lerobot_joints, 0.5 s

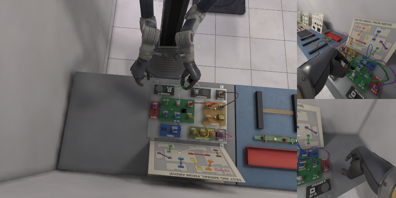R joints -11 27 5 107 -20 -94 46, 543 -195 231, 25 22 -94, 73 -68 3, 17, tips 16 25 124, 15 69 125, 7 43 74, -10 40 66, -21 39 60. L joints -60 33 32 91 -53 -77 82, 563 7 216, 49 -28 -82, -58 -81 -8, 2, tips 15 -34 124, 16 -57 126, 6 -45 63, -10 -43 56, -22 -42 51. Torso joints 649. Base. Camera 876 -180 1206, -24 0 -97, -2 100 1
{"right_j1.pos": -10.9, "right_j2.pos": 27.4, "right_j3.pos": 5.2, "right_j4.pos": 107.4, "right_j5.pos": -19.8, "right_j6.pos": -94.3, "right_j7.pos": 45.9, "right_grip.pos": 17, "right_thumb_x.pos": 15.7, "right_thumb_y.pos": 24.8, "right_thumb_z.pos": 123.9, "right_index_x.pos": 15.2, "right_index_y.pos": 69.4, "right_index_z.pos": 125.2, "right_middle_x.pos": 6.7, "right_middle_y.pos": 43.5, "right_middle_z.pos": 74.4, "right_ring_x.pos": -9.6, "right_ring_y.pos": 40.2, "right_ring_z.pos": 66.0, "right_little_x.pos": -21.0, "right_little_y.pos": 38.8, "right_little_z.pos": 59.9, "left_j1.pos": -60.1, "left_j2.pos": 33.5, "left_j3.pos": 31.9, "left_j4.pos": 90.9, "left_j5.pos": -52.7, "left_j6.pos": -77.4, "left_j7.pos": 82.5, "left_grip.pos": 3, "left_thumb_x.pos": 14.5, "left_thumb_y.pos": -33.6, "left_thumb_z.pos": 124.1, "left_index_x.pos": 16.0, "left_index_y.pos": -57.1, "left_index_z.pos": 125.8, "left_middle_x.pos": 6.2, "left_middle_y.pos": -44.9, "left_middle_z.pos": 62.9, "left_ring_x.pos": -9.9, "left_ring_y.pos": -43.1, "left_ring_z.pos": 55.8, "left_little_x.pos": -21.9, "left_little_y.pos": -41.8, "left_little_z.pos": 50.6, "t1.pos": 648.9, "forward.pos": 0.0, "left.pos": 0.0, "turn_left.pos": 0.0}

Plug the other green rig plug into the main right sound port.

{"right_j1.pos": 0.8, "right_j2.pos": 27.2, "right_j3.pos": 11.1, "right_j4.pos": 111.1, "right_j5.pos": -1.4, "right_j6.pos": -97.2, "right_j7.pos": 20.4, "right_grip.pos": 18, "right_thumb_x.pos": 15.6, "right_thumb_y.pos": 24.9, "right_thumb_z.pos": 123.9, "right_index_x.pos": 15.1, "right_index_y.pos": 69.2, "right_index_z.pos": 125.1, "right_middle_x.pos": 6.6, "right_middle_y.pos": 43.6, "right_middle_z.pos": 74.6, "right_ring_x.pos": -9.7, "right_ring_y.pos": 40.0, "right_ring_z.pos": 65.3, "right_little_x.pos": -20.8, "right_little_y.pos": 38.7, "right_little_z.pos": 59.9, "left_j1.pos": -69.2, "left_j2.pos": 37.8, "left_j3.pos": 27.8, "left_j4.pos": 74.1, "left_j5.pos": -71.7, "left_j6.pos": -89.7, "left_j7.pos": 118.3, "left_grip.pos": 0, "left_thumb_x.pos": 17.5, "left_thumb_y.pos": -52.6, "left_thumb_z.pos": 117.1, "left_index_x.pos": 20.0, "left_index_y.pos": -36.1, "left_index_z.pos": 116.8, "left_middle_x.pos": 6.2, "left_middle_y.pos": -44.9, "left_middle_z.pos": 62.8, "left_ring_x.pos": -9.9, "left_ring_y.pos": -43.2, "left_ring_z.pos": 56.2, "left_little_x.pos": -21.6, "left_little_y.pos": -41.8, "left_little_z.pos": 50.5, "t1.pos": 648.8, "forward.pos": 0.2, "left.pos": -0.1, "turn_left.pos": 0.0}
